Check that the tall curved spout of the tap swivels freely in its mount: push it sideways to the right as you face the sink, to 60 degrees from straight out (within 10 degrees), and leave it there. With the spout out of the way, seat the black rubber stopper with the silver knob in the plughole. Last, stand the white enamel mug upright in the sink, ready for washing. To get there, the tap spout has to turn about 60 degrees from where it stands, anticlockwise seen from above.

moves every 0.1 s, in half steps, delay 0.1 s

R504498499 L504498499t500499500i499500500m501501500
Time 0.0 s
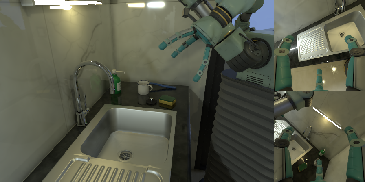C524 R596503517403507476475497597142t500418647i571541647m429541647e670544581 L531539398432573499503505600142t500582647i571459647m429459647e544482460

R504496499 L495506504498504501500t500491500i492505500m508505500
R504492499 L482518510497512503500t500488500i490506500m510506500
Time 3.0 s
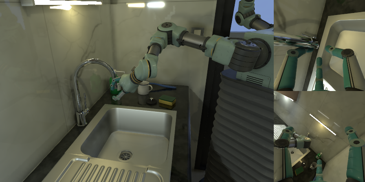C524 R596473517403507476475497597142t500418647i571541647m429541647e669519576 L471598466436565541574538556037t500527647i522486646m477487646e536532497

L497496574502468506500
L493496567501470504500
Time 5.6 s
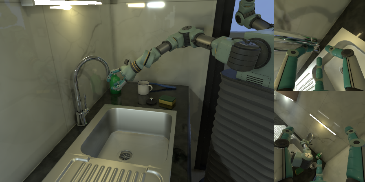C524 R597473517403507476475497597142t500418647i571541647m429541647e669519576 L464598494421560511542540581037t500527647i523486647m477487646e568539520

L565498479487524491500e519490507
Re492510500 L573500484484530490500e516482506
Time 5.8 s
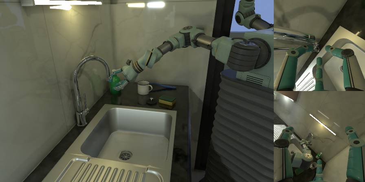C524 R597473517403507476475497597142t500418647i571541647m429541647e669519576 L467598492422562513546542579037t500527647i523486647m477487646e569539520

L571502500481536487500
L563508515479538487500
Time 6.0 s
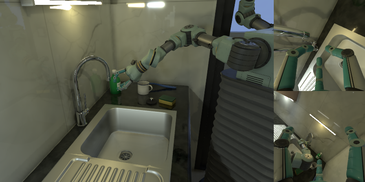C524 R597472517403507476475497597142t500418647i571541647m429541647e669519576 L474598491426565517554544572037t500527647i523486647m477487646e571538520

L550508529477540486500
L544508537477540486500
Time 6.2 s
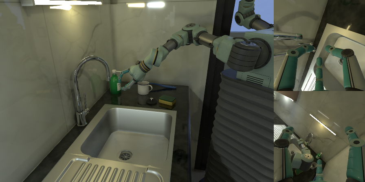C524 R597473517403507476475497597142t500418647i571541647m429541647e668519575 L479599493430569521564546562037t500527647i523486647m477487646e572536521

L544510541476542484500
L544510541479542485500
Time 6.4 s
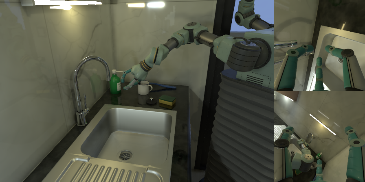C524 R597473517403507476475497597142t500418647i571541647m429541647e668519575 L483600496436573524572547551037t500527647i523486647m477487646e574535521

L543510539479542485500
L543510539479542485500
